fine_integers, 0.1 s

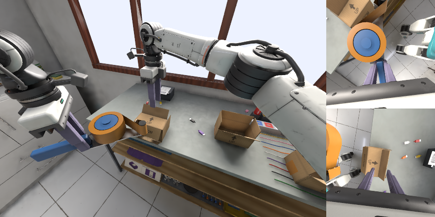R 578 -25 196, 0 0 -100, 88 -47 0, 46. L 386 209 188, 2 -6 -100, -94 -33 0, 22. Base. Head -7 38. Camera 156 -11 480, 78 -9 -61, -12 -99 0
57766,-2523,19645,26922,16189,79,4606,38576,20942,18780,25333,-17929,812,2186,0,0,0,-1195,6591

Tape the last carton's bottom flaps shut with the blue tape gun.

57778,-2420,19645,26904,16177,61,4606,38482,21069,18877,25306,-17905,970,0,-1,-2,-209,-1188,6591
